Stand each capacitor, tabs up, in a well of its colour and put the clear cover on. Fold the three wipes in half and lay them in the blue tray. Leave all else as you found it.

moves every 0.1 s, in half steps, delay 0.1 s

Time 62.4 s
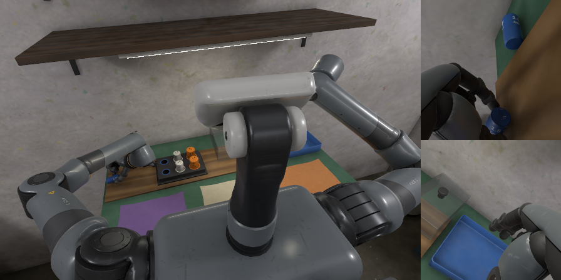C537 R569607425500600499475501597096t517487622i529606624m506607625r482607621e629606347 L391672414443576471562517423016t517477624i525433625m506456574r487460566e400602334

Lt500495500i499506500
Lt501500500
Lt501497499i500505498
Lt501492498i499508497m500500498r500500498
Lt501488497i499510496m500500497r500500497
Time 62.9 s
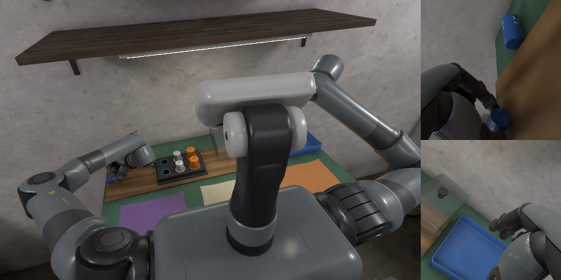C537 R569607425500600499475501597096t517487622i529606624m506607625r482607621e629606347 L391672414443576471562517423012t517475624i525437625m506456574r487460566e400602334

Lm500500497
Lt501488497i499510497m500500497r500500497
Lt502488497m500500497r500500497
Lm500500497
Lm500500497r500500497
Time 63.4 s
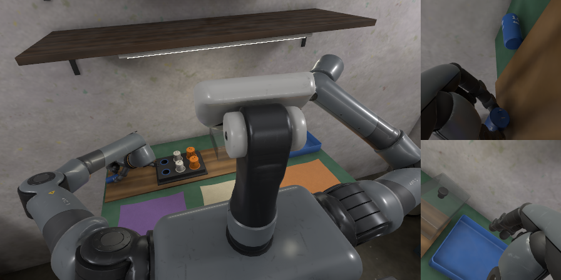C537 R569607425500600499475501597096t517487622i529606624m506607625r482607621e629606347 L391672414443576471562517423010t515473623i525437625m506456570r487460562e400602334

hold
L500494500m500500497r500499497
L500488500
L502478499
L502466499501500497500m500499498r500499499
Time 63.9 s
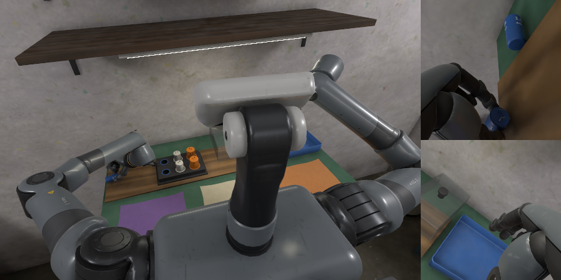C537 R569607425500600499475501597096t517487622i529606624m506607625r482607621e629606347 L391671414443576470562517423010t515473623i525437625m506456565r487459558e400601334

L503458501504500494500
L506460504506500490500
L512468505511500481500
L514474506514498475500
L516476505515498472500
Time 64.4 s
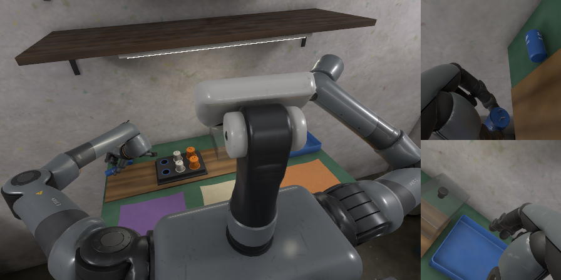C537 R569607425500600499475501597096t517487622i529606624m506607625r482607621e629606347 L394661415454586477564514425010t515473623i525437625m506455564r487458557e396596329

L516478505517498471500
L517478507517500471500t503489498i499511497r500499500
L517478507517500471500
L516478505517498471500
L518478505516498470500
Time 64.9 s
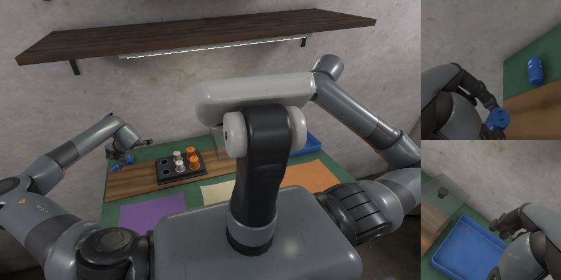C537 R569607425500600499475501597096t517487622i529606624m506607625r482607621e629606347 L400656418479597491568508427011t516473624i525437625m506455564r486457557e392594322

L520480508516500470500
L525488510517500471500
L533494513517498471500
L538498513515498472500
L538500514517500471500
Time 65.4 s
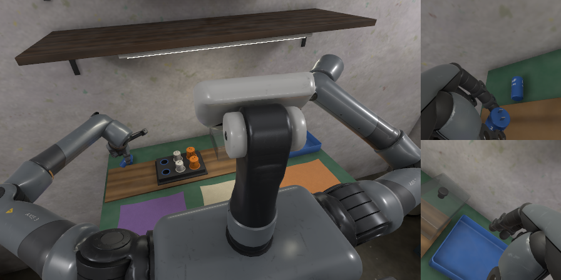C537 R569607425500600499475501597096t517487622i529606624m506607625r482607621e629606347 L409653421506600506570501429010t516473624i525437625m506455564r486457557e390595317

L538502514517500471500
L538502514517498471500
L540504514517498471500
L540502514517500471500
L542502513517500471500
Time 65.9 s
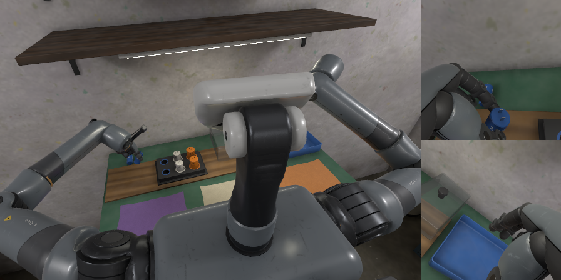C537 R569607425500600499475501597096t517487622i529606624m506607625r482607621e629606347 L419653425529593521570494429010t516473624i525437625m506455564r486457557e389598315

L540504514517498471500
L540504514517498471500
L538502514517500471500
L536502514516500474500
L532508511513500478500
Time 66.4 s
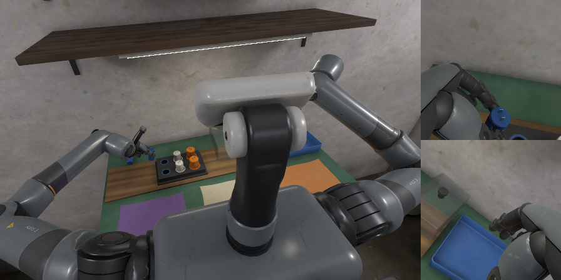C537 R569607425500600499475501597096t517487622i529606624m506607625r482607621e629606347 L432653430553577536568486428010t516473624i525437625m506455564r486457557e389605313

L529514510511500481500
L526520507508498485500
L523522506507498488500
L518520505506500490500
L513516503
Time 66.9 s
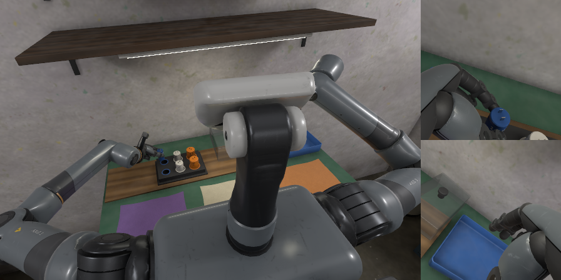C537 R569607425500600499475501597096t517487622i529606624m506607625r482607621e629606347 L439657432562566542567483427010t516473624i525437625m506455564r486457557e390610313

L507510501501500497500
hold
Lt504489497
hold
hold
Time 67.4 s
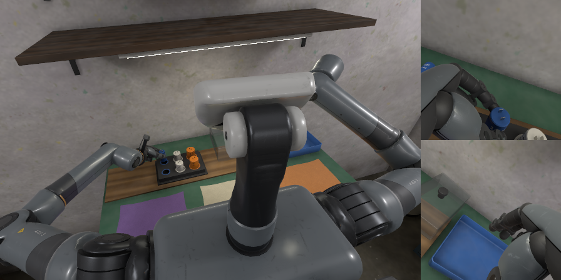C537 R569607425500600499475501597096t517487622i529606624m506607625r482607621e629606347 L440659433564564542566482427011t517473624i525437625m506455564r486457557e391612314

L502502499
L502506499
L502510499
L500514500
L500518500
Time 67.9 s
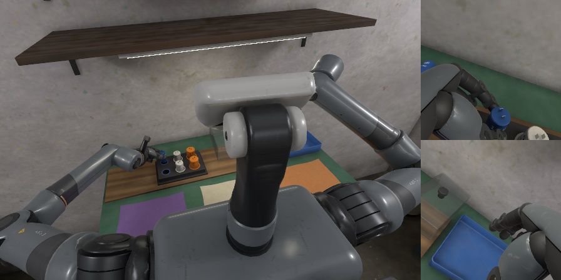C537 R569607425500600499475501597096t517487622i529606624m506607625r482607621e629606347 L440661433564565542566482427011t517473623i525437625m506455564r486457557e391612314

L500520500
L500520500t501489497
L499518498
L499512498
L500506500
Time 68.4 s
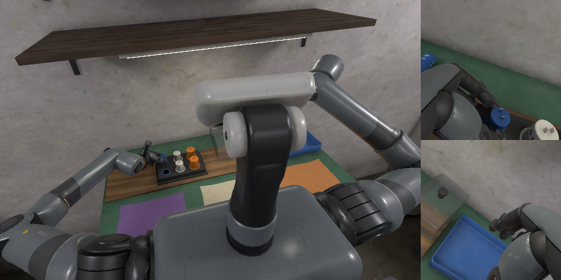C537 R569607425500600499475501597096t517487622i529606624m506607625r482607621e629606347 L440666432564565542566482427011t516473623i525437625m506455564r486457557e392615314

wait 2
L500500500
hold
Lt502492498i499509497
Lt501497499i500503499
Lt500501500i500499500
Lt500501500i500498500
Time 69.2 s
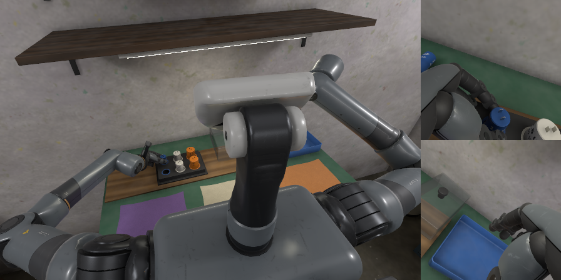C537 R569607425500600499475501597096t517487622i529606624m506607625r482607621e629606347 L440666433564565542566482427011t516474623i525437625m506455564r486457557e392615314

Lt500502500i500498500
Lt500502500i500498500
Lt500505500i500494500m500500502r500501501
Lt501506500i501492500m500501506r500501505
Lt501503500m500500506r500502506
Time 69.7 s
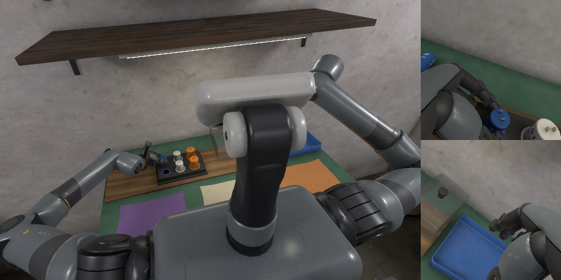C537 R569607425500600499475501597096t517487622i529606624m506607625r482607621e629606347 L440666433564565542566482427017t516477623i525432625m506455564r486457557e392615314

Lm500500506r500502506
Li500500499m500500505r500501505
Lm500500504
Lm500500503r500500502
hold
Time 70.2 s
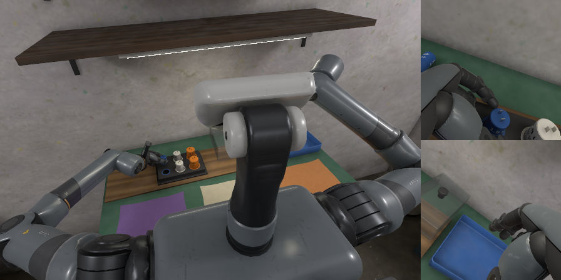C537 R569607425500600499475501597096t517487622i529606624m506607625r482607621e629606347 L440666433564565542566482427022t517480623i526427624m506456574r487460566e392615314

hold
L496494497i500500501
L493486495t500501501i500499501
L485474492t500501500
L477464489t500501500
L470460488498496501500
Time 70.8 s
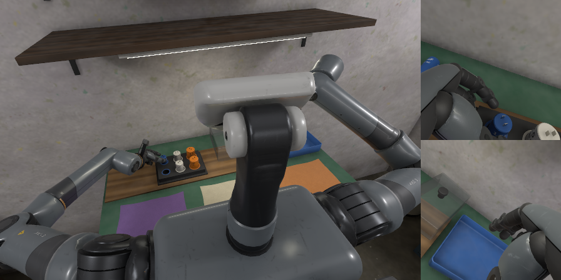C537 R569607425500600499475501597096t517487622i529606624m506607625r482607621e629606347 L438662431564565542566482427023t517481624i526426625m506456575r487460566e391613313

L467462492496492502500
L466476499492484506500
L466492508487476509500t500501500i500499500
L466498512485472510500
L464500513485470510500
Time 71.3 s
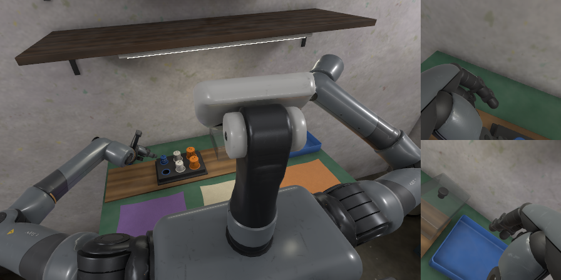C537 R569607425500600499475501597096t517487622i529606624m506607625r482607621e629606347 L428656431554571546577481439024t517482623i526426625m506456575r487460566e389607311

L464498513485470510500
L464498513487472509500
L464500513486472512500
L464500513486472512500
L465498515485470510500
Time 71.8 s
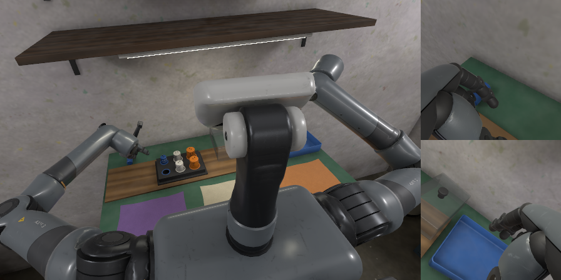C537 R569607425500600499475501597096t517487622i529606624m506607625r482607621e629606347 L418656435534581547592482464025t517482623i526425625m506456575r487460566e392606319

L467500514485470510500
L467500514485472510500
L465500515485472510500
L465502515487472511500
L467506514487472511500
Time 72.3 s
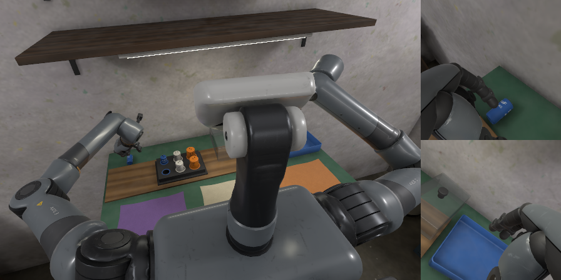C537 R569607425500600499475501597096t517487622i529606624m506607625r482607621e629606347 L406657439512590541599489496025t517482623i526425625m506456575r487460566e400604333

L470516517487472509500
L474528520487474509500
L479532517488480508500
L483532515492482506500
L484526512494486505500
